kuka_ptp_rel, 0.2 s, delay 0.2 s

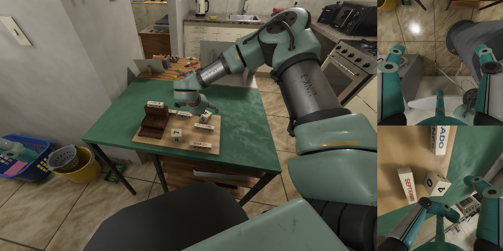R joints 113 24 -134 104 -131 91 -70, 560 -265 77, 31 -48 -82, 43 -69 57, 82, tips 0 28 101, 52 30 147, -52 30 147. L joints -11 132 47 125 -73 106 -67, 288 254 342, 0 0 -100, 0 -100 0, 142, tips 0 82 147, 71 -41 147, -71 -41 147. Torso joints 344. Base. Head -19 47. Camera 101 -26 529, 64 -23 -73, -33 -94 0

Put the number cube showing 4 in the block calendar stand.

R: PTP_REL {A1 -2.60, A2 -0.47, A3 -0.40, A4 -1.07, A5 -1.38, A6 -0.76, A7 2.03}
R: GRIP(82.2)
R: SET_thumb({thumb_x 0.0, thumb_y -0.1, thumb_z -1.3})
